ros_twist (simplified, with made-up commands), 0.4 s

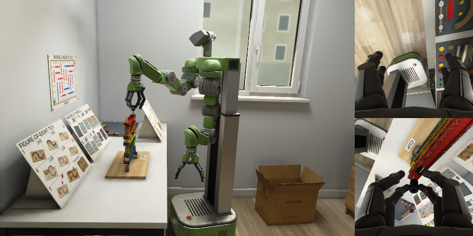R 535 200 1075, 3 -6 -100, 89 45 0, 36, tips 18 -26 147, 18 26 147, -18 16 148, -18 -17 149. L 246 398 705, 0 0 -100, 91 -41 0, 126, tips 18 74 147, 18 -74 147, -18 -74 147, -18 74 147. Base. Camera 677 1691 1350, -25 -94 -22, -97 25 4

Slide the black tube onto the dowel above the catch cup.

right_twist: {linear: {x: 0.000, y: 0.001, z: -0.047}, angular: {x: 0.00, y: 0.00, z: -0.01}}
right_gripper: {position: 0.036}
right_thumb: {thumb_x: 0.000, thumb_y: 0.000, thumb_z: 0.000}
right_index: {index_x: 0.000, index_y: 0.000, index_z: 0.000}
right_middle: {middle_x: 0.000, middle_y: 0.000, middle_z: 0.000}
right_ring: {ring_x: 0.000, ring_y: 0.000, ring_z: 0.000}
left_twist: {linear: {x: 0.000, y: 0.000, z: 0.000}, angular: {x: 0.00, y: 0.00, z: 0.00}}
left_gripper: {position: 0.126}
left_thumb: {thumb_x: 0.000, thumb_y: 0.000, thumb_z: 0.000}
left_index: {index_x: 0.000, index_y: 0.000, index_z: 0.000}
left_middle: {middle_x: 0.000, middle_y: 0.000, middle_z: 0.000}
left_ring: {ring_x: 0.000, ring_y: 0.000, ring_z: 0.000}
cmd_vel: {linear: {x: 0.000, y: 0.000}, angular: {z: 0.000}}
